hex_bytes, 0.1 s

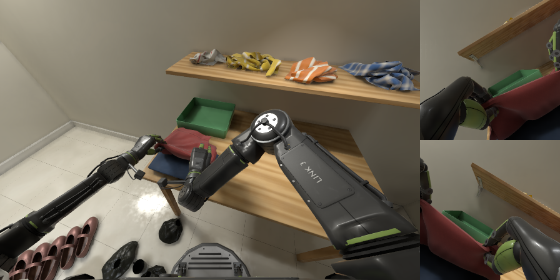R -51 488 380, 0 72 70, 17 -69 71, 7, tips 12 36 122, 22 49 125, 4 66 124, -12 47 120, -28 89 109. L -219 488 433, 39 72 57, -25 68 -68, 0, tips 21 -43 122, 21 -60 127, 4 -55 125, -12 -57 120, -28 -51 110. Base. Head 0 46. Camera 604, 0 72 70, 100 0 0

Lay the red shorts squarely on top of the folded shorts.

7F97AB8037D0808803FFF8008008008008008008008008008008008008008008007F885C8008227FD80AFFF800800800800800800800800800800800800800800800800800800800800
